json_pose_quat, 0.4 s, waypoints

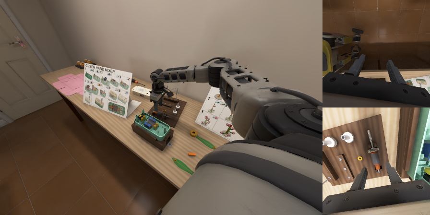R 510 -366 91, 0 0 -100, -41 91 0, 50. L 330 200 344, 0 0 -100, 100 0 0, 60. Base. Head -40 42. Camera 105 -53 547, 57 -47 -67, -64 -77 0
{"right": {"position": [0.510, -0.366, 0.091], "rotation": [0.000, 0.212, -0.977, -0.001], "gripper": 0.050}, "left": {"position": [0.330, 0.200, 0.344], "rotation": [0.000, -0.707, -0.707, 0.000], "gripper": 0.060}, "base": [0.000, 0.000, 0.000], "head": [-0.691, 0.734]}

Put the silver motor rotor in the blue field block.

{"right": {"position": [0.511, -0.365, 0.041], "rotation": [-0.002, 0.212, -0.977, 0.000]}, "head": [-0.689, 0.734]}
